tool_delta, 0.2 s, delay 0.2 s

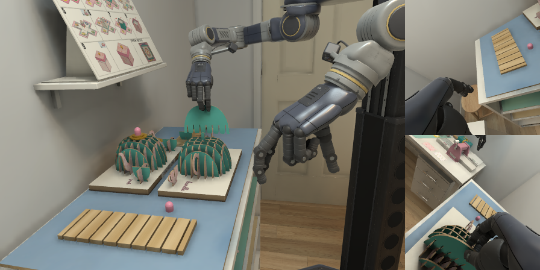R 0 220 929, 1 100 0, -13 0 -99, 0, tips 16 42 124, 22 56 124, 3 54 122, -10 41 66, -22 39 60. L 137 213 436, 0 100 1, 100 0 10, 96, tips 15 12 123, 24 -105 125, 6 -106 126, -10 -40 66, -21 -39 60. Base. Camera 436, -2 32 95, 100 6 0

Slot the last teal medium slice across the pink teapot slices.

R499499520501499501500t501515494i499493498m501494497r500500500l500500500 L500500500t500500500i500499500m500500500r500500500l500500500 B500500500
